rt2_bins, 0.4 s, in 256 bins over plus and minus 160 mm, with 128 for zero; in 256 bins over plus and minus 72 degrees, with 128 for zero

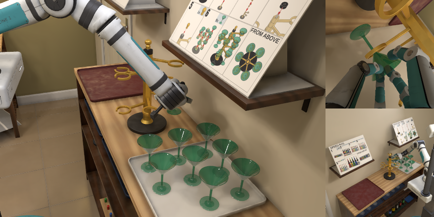R 722 -13 1057, 30 86 -41, 17 38 91, 6, tips 0 -2 143, 35 -11 146, 10 12 151, -8 12 150, -35 -11 147. Base. Camera 417 -1045 1587, 21 85 -49, 97 -23 4

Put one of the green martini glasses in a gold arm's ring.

0 127 128 112 127 129 128 255 128 128 128 128 128 128 128 128 128 128 128 128 128 128 128 128 128 128
